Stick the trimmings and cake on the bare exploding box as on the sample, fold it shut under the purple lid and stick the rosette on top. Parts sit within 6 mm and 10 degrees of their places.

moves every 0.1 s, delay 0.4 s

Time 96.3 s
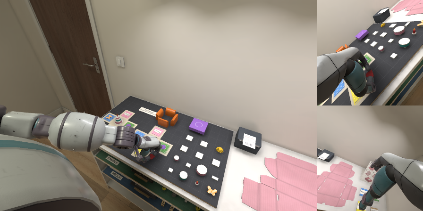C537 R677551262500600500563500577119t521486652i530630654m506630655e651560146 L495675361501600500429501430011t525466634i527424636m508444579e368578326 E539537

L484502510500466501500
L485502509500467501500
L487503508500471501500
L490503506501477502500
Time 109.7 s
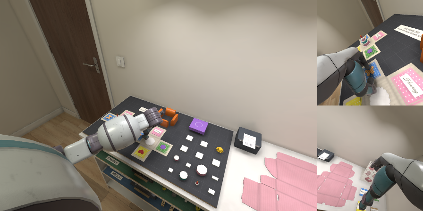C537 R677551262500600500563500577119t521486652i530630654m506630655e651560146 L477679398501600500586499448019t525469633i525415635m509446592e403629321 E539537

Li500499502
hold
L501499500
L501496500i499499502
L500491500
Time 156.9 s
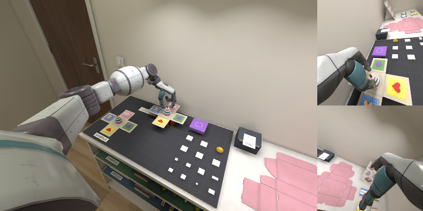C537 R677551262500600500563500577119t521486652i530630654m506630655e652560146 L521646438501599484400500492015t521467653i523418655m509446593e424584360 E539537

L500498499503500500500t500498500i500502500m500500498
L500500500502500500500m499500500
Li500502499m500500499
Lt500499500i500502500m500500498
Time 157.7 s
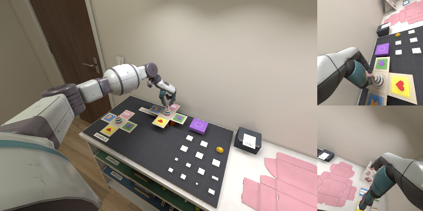C537 R677551262500600500563500577119t521486652i530630654m506630655e651560146 L521643437500600501400500492003t521459653i524426655m509446591e416582358 E539537

L500506500
L500506500
L500506500
L500506500
L500506500
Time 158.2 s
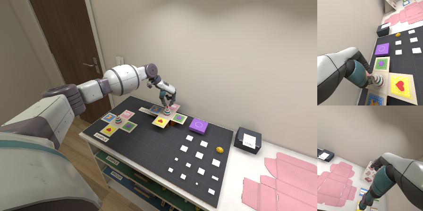C537 R677551262500600500563500577119t521486652i530630654m506630655e651560146 L521644437501600500400501492002t522458653i524426655m509446593e416583358 E539537

L501505500
L500505500
L500506500
L500506500
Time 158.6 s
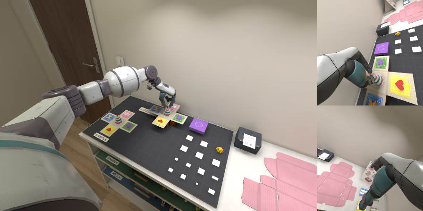C537 R677551262500600500563500577119t521486652i530630654m506630655e651560146 L521647437501600500400501492002t522458653i524425655m509446593e417584358 E539537

L500506500
L499506500
L499507499
L500508500
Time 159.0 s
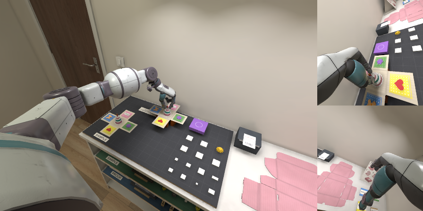C537 R677551262500600500563500577119t521486652i530630654m506630655e651560146 L521649437501600500400501492002t522458653i524425655m509446593e417585357 E539537

L500509500
L499510500
L499510500
L500510500i500500501
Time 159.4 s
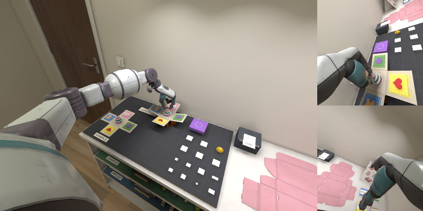C537 R677551262500600500563500577119t521486652i530630654m506630655e651560146 L521651438501600501400501492002t521458653i524425655m509446593e417586357 E539537

L500510501
L500510501
L500511500
L500511500t500500501
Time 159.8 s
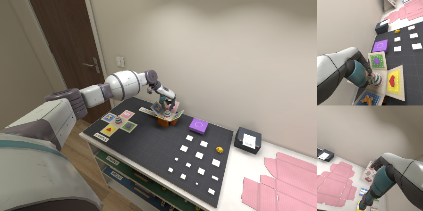C537 R677551262500600500563500577119t521486652i530630654m506630655e651560147 L521653438501600501400501492002t521458653i524425655m509446593e418587357 E539537

L500510500
L500508500
L500506500
L500506500
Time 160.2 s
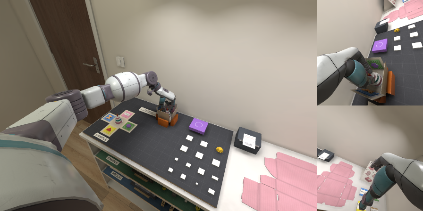C537 R677551262500600500563500577119t521486652i530630654m506630655e651560147 L521656438501600500400501492003t521459653i524425656m509446593e418588357 E539537

L500505500t501500499
L500506500i500500499
L500506501
L500506501
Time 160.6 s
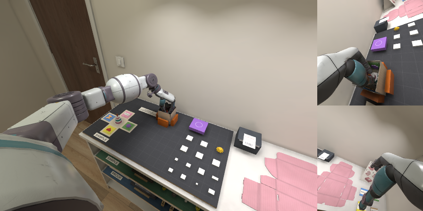C537 R677551261500600500563500577119t521486652i530630654m506630655e651560146 L521659437501600500400501492003t521459654i524425656m509446593e419589356 E539537

L500506500e501499501
L500506499
L500505500
L500504500
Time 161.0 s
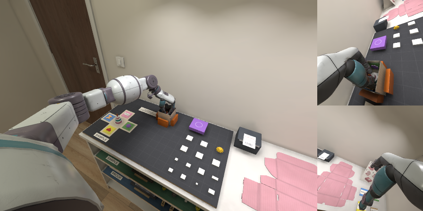C537 R677551262500600500563500577119t521486652i530630654m506630655e651560146 L521662437501600500400501492003t522458653i524426655m509446593e419590356 E539537

hold
Lt500498500i500501500m500500498
Lm500500497
Lm500500496
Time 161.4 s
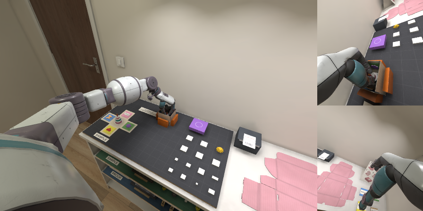C537 R677551262500600500563500577119t521486652i530630654m506630655e651560146 L521664437501600500400501492003t522459653i524425655m509446593e420590356 E539537

Li500502500
L500499500m500500498
L500496500
L500495500i500501500
Lt500501500i500498500m500501504
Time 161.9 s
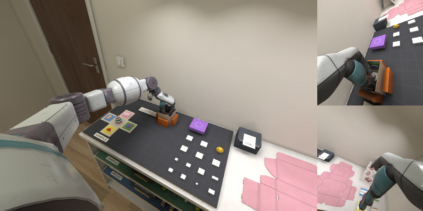C537 R677551262500600500563500577119t521486652i530630654m506630655e651560146 L521664437501600500400501492002t522458653i524426655m509446590e420590356 E539537

Li500498500
Lm500500503
Lm500499501
Lt499504500i499497500m500499501
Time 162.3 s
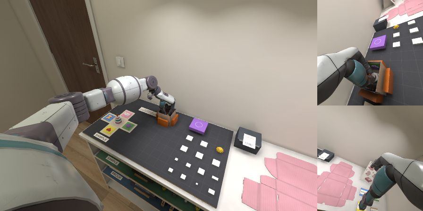C537 R677551261500600500563500577119t521486652i530630654m506630655e651560146 L521662437501600501400501492000t522457653i524427655m509446588e419590356 E539537

L500500500t499505500i499495500
L500499500t500504500
L500498500
L500495500
L500493500
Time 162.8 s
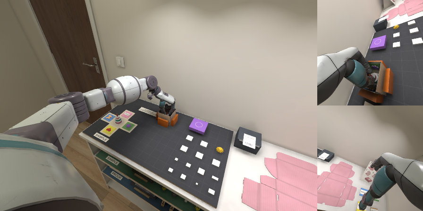C537 R677551262500600500563500577119t521486652i530630654m506630655e651560146 L521662437501600500400501492005t521460653i524424655m509446593e419590356 E539537

L500488500
L500484500
L500480500
L500480500
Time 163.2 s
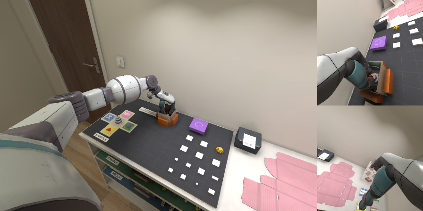C537 R677551262500600500563500577119t521486652i530630654m506630655e651560146 L521661437501600501400501492009t522463653i523421655m509445593e419589356 E539537

L500481500
L500485500
L499490500
L500495500
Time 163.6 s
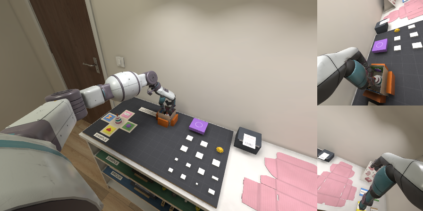C537 R677551262500600500563500577119t521486652i530630654m506630655e651560146 L521654437501600501400501492009t522463653i523421655m509445593e418587357 E539537

hold
hold
hold
Lt500502500i500498500
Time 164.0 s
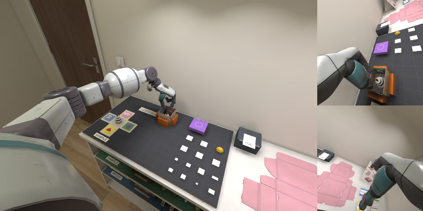C537 R677551262500600500563500577119t521486652i530630654m506630655e651560146 L520648437501600501400501492009t522463653i523421655m509445593e417585357 E539537

Lt499511502i500487502m499501510
Lt499528503i499470503m498485539
Lt500537501i503465501m497459555
Lt501535498i503470497m498435545
Lt501525496i507479496m499446521
Lm500470504
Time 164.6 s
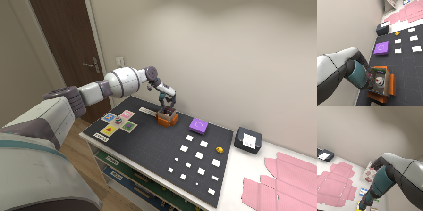C537 R677551262500600500563500577119t521486652i530630654m506630655e651560146 L521648437501600500400501492014t521466654i523417656m508446596e417585357 E539537

Lm500484499
hold
Lm500494500
hold
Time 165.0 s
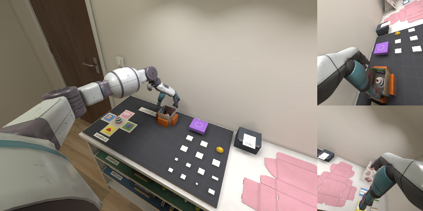C537 R677551262500600500563500577119t521486652i530630654m506630655e651560146 L521648437501600500400501492112t521510653i528375655m505382655e417585357 E539537

hold
L501500499500501500500t500498501i499500500m500503500
L509498496500504500500t500499500i500498499m500501500
L519496492500507500500e514499506
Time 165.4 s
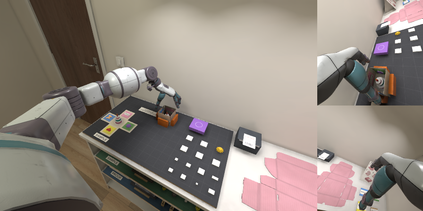C537 R677551262500600500563500577119t521486652i530630654m506630655e651560146 L521648437501600500400501492119t521514652i530373654m505369654e417585357 E539537

L532496487500511500500
L541498483500514500500
L547502479500516500500i500496499
L548503479500516501500
L549506479500516501500e544506507
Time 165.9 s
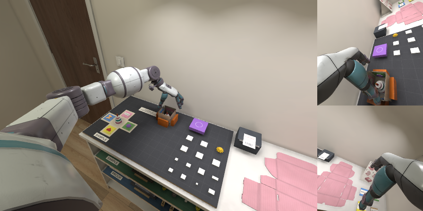C537 R677551261500600500563500577119t521486652i530630654m506630655e652560146 L526647435501600501400501499119t521513652i530375655m505371655e420585358 E539537

L548508480500516500500e547506506
L547512480500516500500e548507503
L546516480500516500500e549508500
L539522482500513500500e545508498
